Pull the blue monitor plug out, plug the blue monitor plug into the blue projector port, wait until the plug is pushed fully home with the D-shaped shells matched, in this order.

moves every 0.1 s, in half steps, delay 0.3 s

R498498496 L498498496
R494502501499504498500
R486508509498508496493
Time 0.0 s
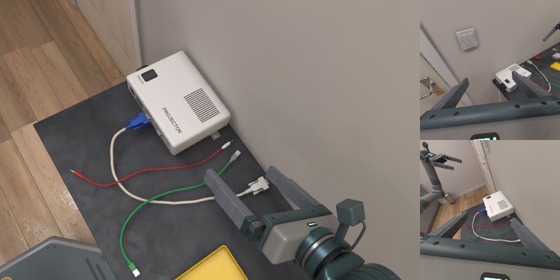C566 R530637297457553573588542522128e557657183 L430619399589545511512500401128e336663370

R474518519496514495500
R463528529495522494492
R449538542491530491500 L501496497
R435548550490538487493
R427554556489544485500
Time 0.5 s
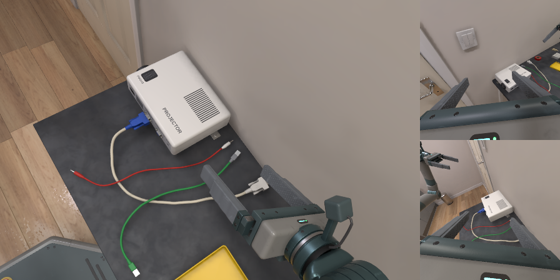C566 R527639299462555574590541516113e557656183 L430619399589545511512500401128e336663370

R422556559489546485493
R420554560489546485500 L498498496
R420554560489548485492
R419554558489548485500
R418552556489548485493
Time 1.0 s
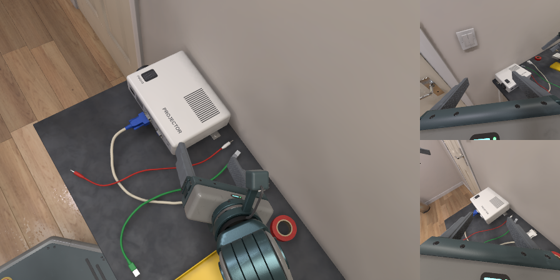C566 R514650310488564576594533488099e557653194 L431619399589545511512500401128e336663371

R417550554487548486500
R416550552487548486492e419432671
R414550553486548484500e410398661 Le500500500
R415552551488548484493e398372651
R416554548488548484500e375370649
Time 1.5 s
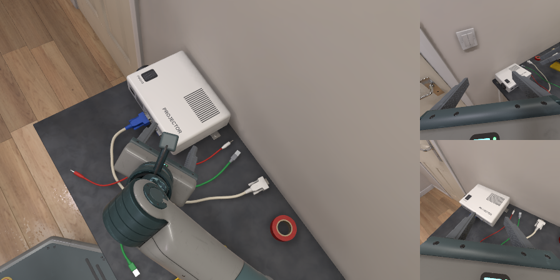C566 R500660321515570570588522459084e549648225 L430619399589545511512500401128e336663371

R418554547486548484495e356376640
R424552545487544486500e348390624
R431552541490540487500e351408603
R440548537493530490500e369434579
R452548534e397470559
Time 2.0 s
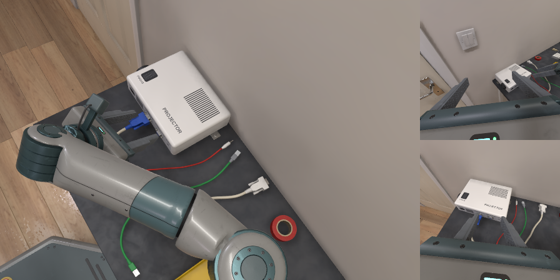C566 R481672333546573551569507428064e528626256 L430619399589545511513500401128e336663371

R467544529e436496537
R482540524
R493528514
R496516506
hold
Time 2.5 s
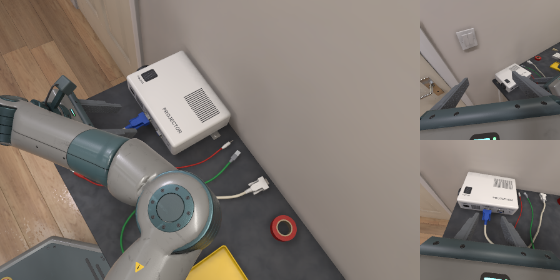C566 R471682340558572539556500417064e504614272 L430619399589545511512500401128e336663371

hold
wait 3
R500496496
hold
hold
hold
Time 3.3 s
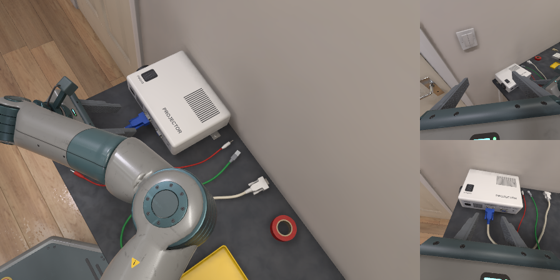C566 R470686342557572539556500417064e502615274 L430619399589545511512500401128e336663371

R505504502500500500497
R511512506500500500494
R521524512
R528532518500500500495
R533536522
R533538522
R532536521
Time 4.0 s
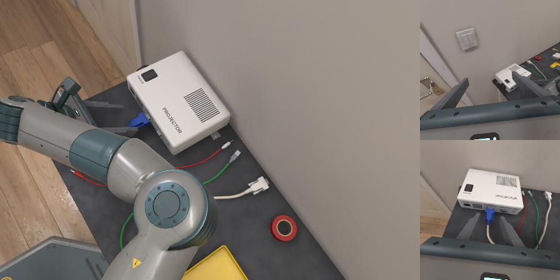C566 R471687343557572539556500417058e503616273 L430619399589545511512500401128e336663371

R527532516
R521526512
R515518508
R509510505
hold
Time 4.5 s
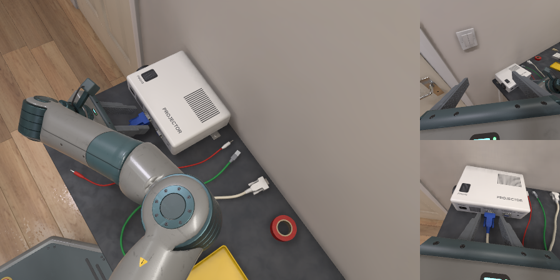C566 R477694348557572539556500417053e505621273 L430619399589545511512500401128e336663371

hold
R501498497500500500489
hold
hold
hold
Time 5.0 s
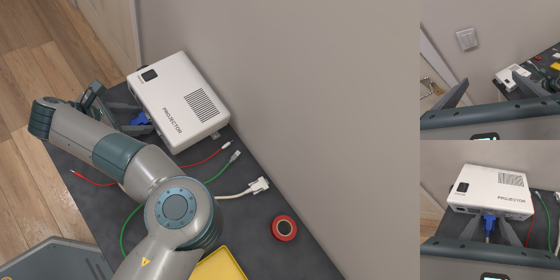C566 R480698349557572539556500417053e505623273 L430619399589545511512500401128e336663371

R499498498500500500460
R499498498500500500460
R500498496500502500490
R500498496500500500490
R500498496500500500490
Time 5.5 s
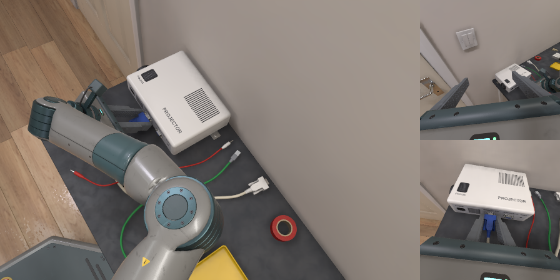C566 R480698350557572539557500418033e505623273 L430619399589545511512500401128e336663371

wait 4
R497498493
R491498491499500503500
R485496487497500504500
R478496482
R472496478
R467496471498500501500 L497496495
R472498469
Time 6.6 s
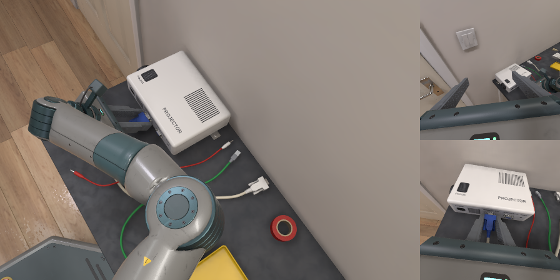C566 R480698350557572539557500418033e506623273 L431620399589545511512500401128e336663371

R489498472501502497500
R506500466
R521500455501504497500 L502498499
R532498450
R538498449
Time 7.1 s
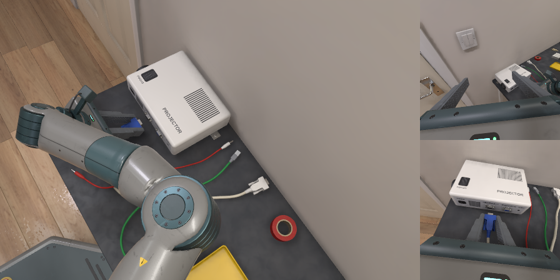C566 R475697345557573539556500417033e505623273 L430619399589545511512500401128e336663370

R538498463
R536498477
R526498490
R519496498
R512496501
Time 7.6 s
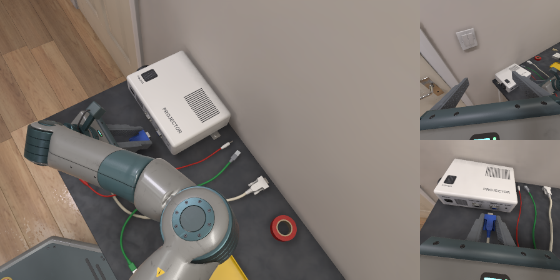C566 R482698336558572538555500417033e511622269 L430619399589545511512500401128e336663371

hold
R503498501
R502498499
hold
hold
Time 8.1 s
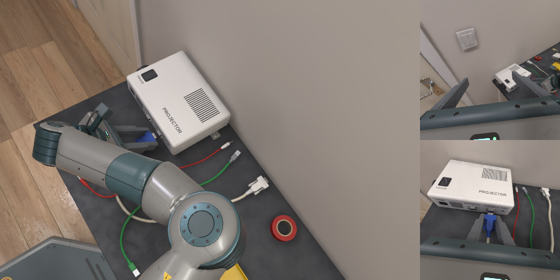C566 R485697336558572538555499417033e514622267 L430619399589545511512500401128e336663371

R499498498
R500498500
R503498501
R505498502e498496501
R508498503e500496500
R509498505e500498500
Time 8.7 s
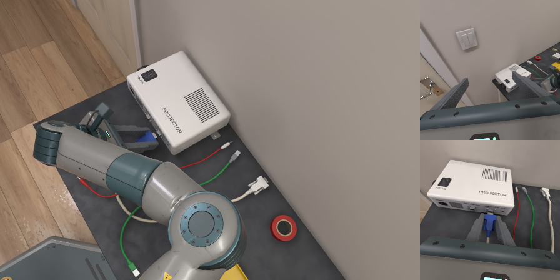C566 R485698337558572538555499417033e514622267 L430619399589545511512500401128e336663371

R511498506502498499500e502500499
R514498507
R518498509503498496500
R521498512503500496500
R525498515505500496500
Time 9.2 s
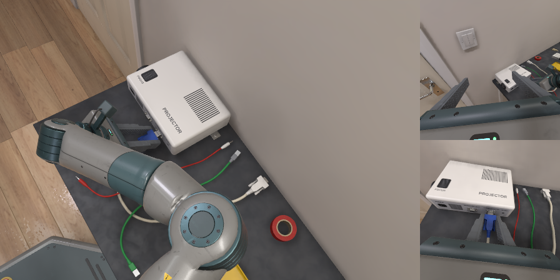C566 R487698338558572538555499417033e514621267 L430619399589545511512500401128e336663370

R527498516
R527498516506500495500
R521498512505500496500
R514498507503500496500
R505498502502500499500
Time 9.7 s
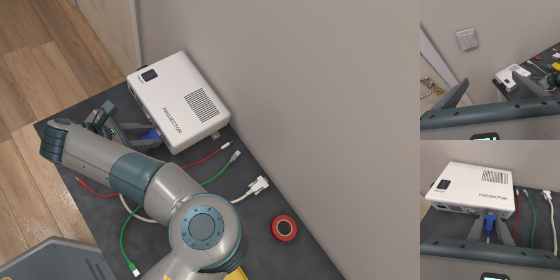C566 R488698338558572539556499417033e515621267 L430619398589545511512500401128e336663370

R498498496501500502500
R495498494499500503500
R495498494
R495498494
R495498494 L497496495
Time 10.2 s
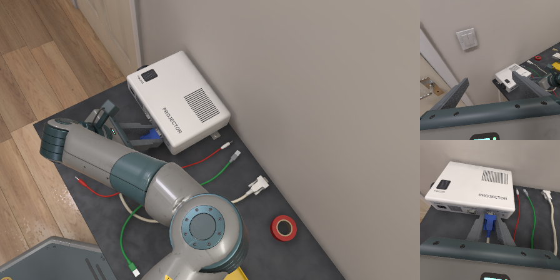C566 R488698338558572538556499417033e515621267 L430619399589545511512500401128e336663370

hold
hold
R496498495
R499498498500500500521
hold
hold
